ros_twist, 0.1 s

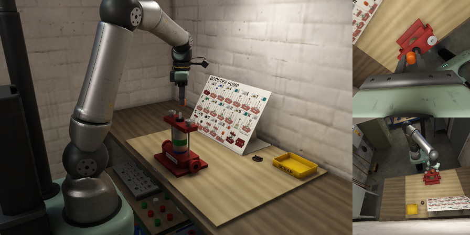R 463 187 277, 1 0 -100, -59 -81 -1, 27. Base. Camera -92 -689 597, 48 80 -35, 85 -52 -1

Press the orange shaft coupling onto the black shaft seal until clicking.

twist: {linear: {x: -0.036, y: -0.022, z: -0.048}, angular: {x: 0.00, y: 0.00, z: 0.00}}
gripper: {position: 0.000}
cmd_vel: {linear: {x: 0.000, y: 0.000}, angular: {z: 0.00}}
